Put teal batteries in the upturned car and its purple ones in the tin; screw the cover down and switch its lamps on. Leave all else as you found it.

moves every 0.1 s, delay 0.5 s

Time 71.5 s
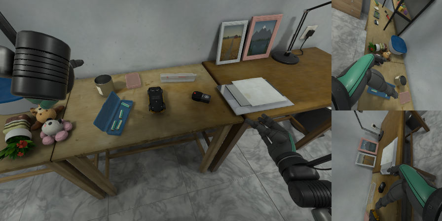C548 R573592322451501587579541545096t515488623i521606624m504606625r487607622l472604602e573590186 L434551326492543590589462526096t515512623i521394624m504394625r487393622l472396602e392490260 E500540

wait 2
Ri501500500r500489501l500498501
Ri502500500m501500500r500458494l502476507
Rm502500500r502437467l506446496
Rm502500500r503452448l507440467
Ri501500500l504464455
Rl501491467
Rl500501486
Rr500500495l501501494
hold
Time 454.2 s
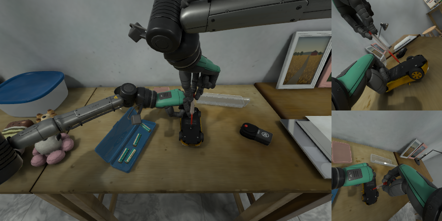C542 R517558331505600500567497574002t515538624i524557626m506554625r490543556l478541552e573499275 L519591343559580504420559495000t521456580i517450625m506456574r490460566l478461560e413558285 E505525

R495501515489500495500 Li499497500
R493501517487498494500
R494501510492494497500
R499501500500493500500
R505501493505496503500
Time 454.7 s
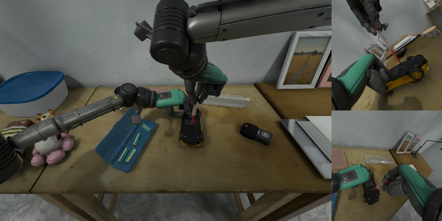C542 R518558327501600509577494563002t515538624i524557626m506554625r490543556l478541552e576499274 L519591343559580504420559495000t521456580i517449625m506456574r490460566l478461560e413557284 E505525

R505501492506498503500
R503501495
hold
hold
hold
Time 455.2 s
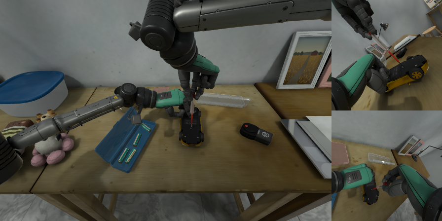C542 R516558331506600498573497569002t515538624i524557626m506554625r490543556l478541552e571500276 L519591343559580504420559495000t521456580i517449625m506456574r490460566l478461560e412558285 E505525

R500500500
R500499500e499496498
R500498501
hold
R500499501 Li500497500
R500500501
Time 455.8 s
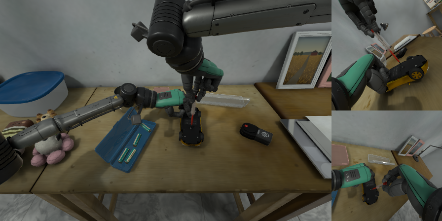C542 R517558330504600503572496569002t515538624i524557626m506554625r490543556l478541552e574500275 L519591343559581504420559495000t521456580i517449625m506456574r490460566l478461560e412558285 E505525

hold
hold
R500501500
R500502500
hold
hold
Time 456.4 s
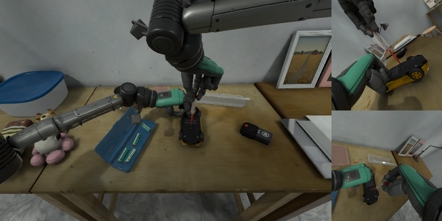C542 R517557330504600503572496569002t515538624i524557626m506554625r490543556l478541552e574499274 L519591343559581504420559495000t521456580i517449625m506456574r490460566l478461560e412557284 E505525

R498501505497500498500 Li499498500
R496502509494500497500
R496502507494497498500
R498501503497493500500
R501501500500494500500
R502501498502497501500
R505501491507500503500 Li499497500
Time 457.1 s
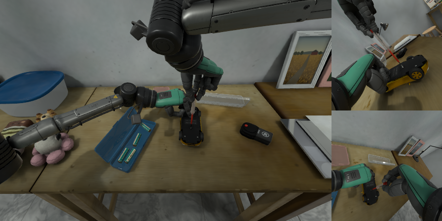C542 R517558330504600502572496569002t515538624i524557626m506554625r490543556l478541552e573499275 L519591343559581504420559495000t521456580i517450625m506456574r490460566l478461560e412557285 E505525

R508501484512501506500 Li499497500
R507501486510508505500
R503501493504514503500
R499501499500511501500e490498503 Li499497500
R498501502498505500500 Li499497500
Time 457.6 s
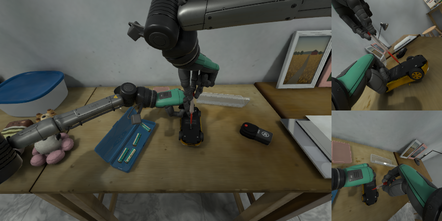C542 R516558332506600498567498574002t515538624i524557626m506554625r490543556l478541552e572500275 L519591343559581504420559495000t521456580i517450625m506456574r490460566l478461560e412557285 E505525

R496501510493501497500 Li499497500
R494501517488499494500
R494501514490492495500
R496502506495486498500 Li499497500
R500501500499488501500
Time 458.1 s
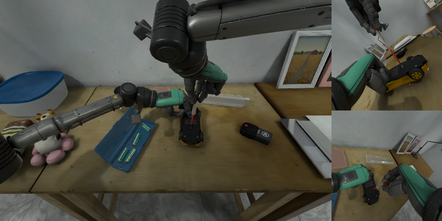C542 R518558328501600509577493564002t515538624i524557626m506554625r490543556l478541552e576499274 L519591343559581504420559495000t521456580i517450625m506456574r490460566l478461560e412557284 E505525

R502501497501494501500
R505501491507499504500
R508501484512501506500e524494488
R507501486510508505500
R504501493504513503500
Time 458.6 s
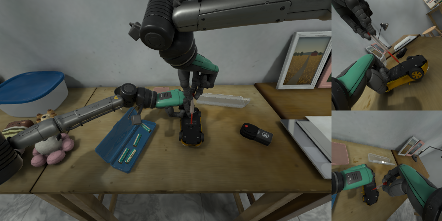C542 R516558332507600497571497570002t515538624i524557626m506554625r490543556l478541552e571500276 L519591343559580504420559495000t521456580i517449625m506456574r490460566l478461560e413558284 E505525

R500501499500511501500
R499501503499505500500
R496501510493501496500
R493501517488499494500
R493501514489492495500
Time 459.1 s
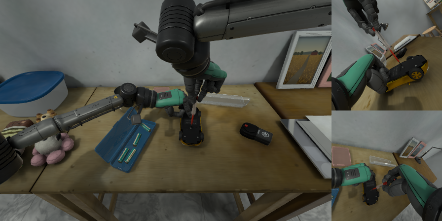C542 R518558328501600509571493571002t515538624i524557626m506554625r490543556l478541552e578498273 L519591343559581504420559495000t521456580i517449625m506456574r490460566l478461560e412557285 E505525

R496501506495486499500
R500500500499488500500
R502500497502495501500
R505501491507499503500e517495492 Li499498500
R508501484512501506500e524493488
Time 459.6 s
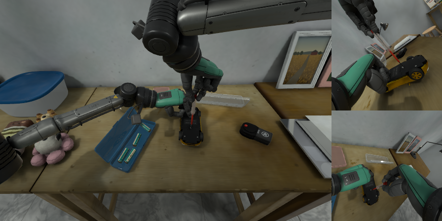C542 R517558331505600501577496564002t515538624i524557626m506554625r490543556l478541552e571500276 L519591343559581504420559496000t521456580i517450625m506456574r490460566l478461560e412557285 E505525

R507501486510507505500
R503501493505513503500
R500501500500511501500
R499500503498506500500
R496500510493501497500
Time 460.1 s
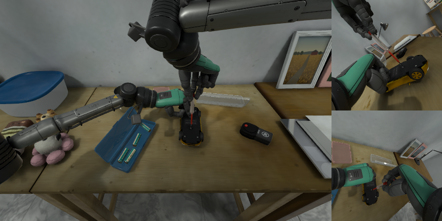C542 R517558331505600500568496573002t515538624i524557626m506554625r490543556l478541552e574500275 L519591343559580504420559495000t521456580i517450625m506456574r490460566l478461560e412557284 E505525

R492501516488499494500
R493501514490496495500
R497501505496493498500
R503500496503494502500
R505500492506497504500
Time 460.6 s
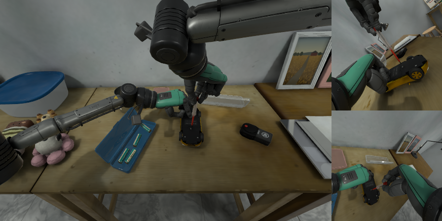C542 R518558328501600509577494563002t515538624i524557626m506554625r490543556l478541552e576499274 L519591343559580504420559495000t521456580i517450625m506456574r490460566l478461560e413558285 E505525

R504500493505500503500
hold
Li499497500
Rt503510497m500498499
hold
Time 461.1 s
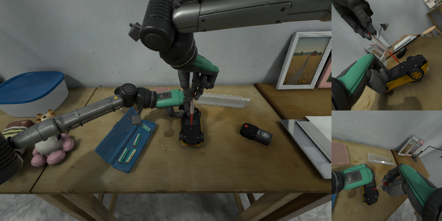C542 R517558332506600498573497569002t515538624i524557626m506554625r490543556l478541552e571500276 L519591343559580504420559495000t521456580i517449625m506456574r490460566l478461560e413558285 E505525

R499501503498500499500
R497501507495500497500
R496501508494497497500
R498501505496494499500e498499500
R500501501499493500500
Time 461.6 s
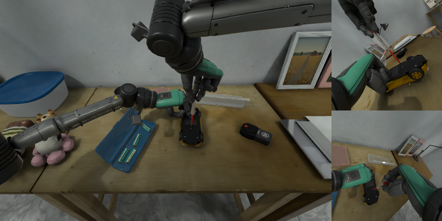C542 R517558330503600503573496568002t515538624i524557626m506554625r490543556l478541552e574500275 L519591343559580504420559495000t521456580i517450625m506456574r490460566l478461560e413558285 E505525

hold
R502500495504499502500
R506501487510500505500
R508501484512504506500
R506501489507512504500
